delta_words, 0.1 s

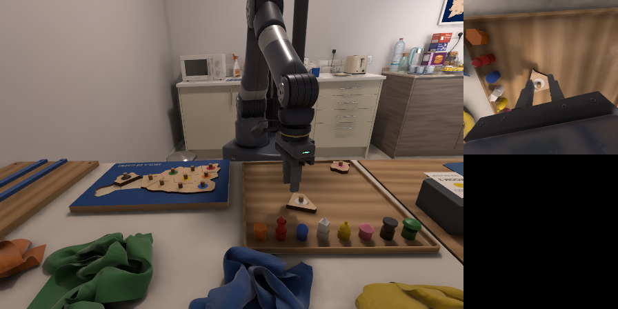R 135 301 495, 0 100 1, -21 -1 98, 30. Base. Camera 1170, -2 40 92, 100 4 0

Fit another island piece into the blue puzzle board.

R right 23 down 8 near 7 cw 1
